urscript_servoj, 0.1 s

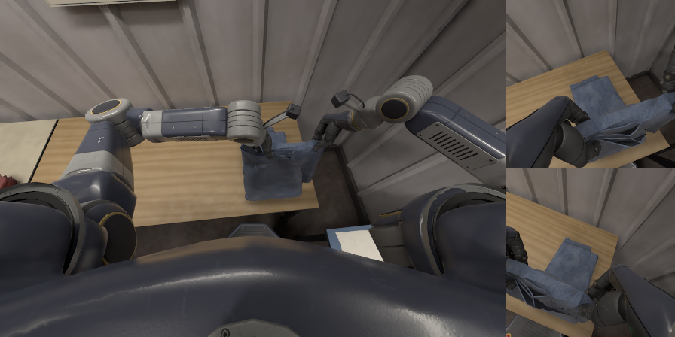R joints 76 82 -91 119 83 -69 48, 382 -203 1213, -34 29 -89, 94 6 -33, 4, tips 19 34 126, 22 53 126, 4 53 127, -13 47 122, -28 49 110. L joints 17 71 -88 113 51 -89 111, 364 -54 1191, -25 -36 -90, -93 -15 33, 11, tips 13 -28 124, 21 -54 127, 4 -54 127, -12 -47 122, -28 -88 109. Torso joints 834. Base. Head 0 66. Camera 94 -1 1672, 41 0 -91, 0 -100 0
servoj([1.3186, 1.4382, -1.5871, 2.0705, 1.4424, -1.2040, 0.8364]) # right
rq_move(243) # right
set_thumb([0.019, 0.034, 0.126]) # right
set_index([0.022, 0.053, 0.126]) # right
set_middle([0.004, 0.053, 0.127]) # right
set_ring([-0.013, 0.047, 0.122]) # right
set_little([-0.028, 0.049, 0.110]) # right
servoj([0.2903, 1.2350, -1.5283, 1.9733, 0.8897, -1.5586, 1.9381]) # left
rq_move(226) # left
set_thumb([0.013, -0.028, 0.124]) # left
set_index([0.021, -0.054, 0.127]) # left
set_middle([0.004, -0.054, 0.127]) # left
set_ring([-0.012, -0.047, 0.122]) # left
set_little([-0.028, -0.088, 0.109]) # left
set_torso([0.834])
set_base([0.000, 0.000, 0.0000])
set_head([0.0015, 1.1499])

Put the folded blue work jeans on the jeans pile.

servoj([1.2721, 1.4296, -1.5905, 2.0207, 1.4332, -1.2017, 0.8268]) # right
rq_move(255) # right
set_thumb([0.017, 0.058, 0.117]) # right
set_index([0.020, 0.039, 0.121]) # right
set_middle([0.004, 0.045, 0.122]) # right
set_little([-0.028, 0.050, 0.110]) # right
servoj([0.3023, 1.2316, -1.5225, 1.9331, 0.8965, -1.5344, 1.8933]) # left
rq_move(254) # left
set_thumb([0.016, -0.046, 0.119]) # left
set_index([0.020, -0.041, 0.122]) # left
set_middle([0.005, -0.046, 0.123]) # left
set_ring([-0.012, -0.048, 0.122]) # left
set_little([-0.027, -0.088, 0.109]) # left
set_base([0.000, 0.000, -0.0001])
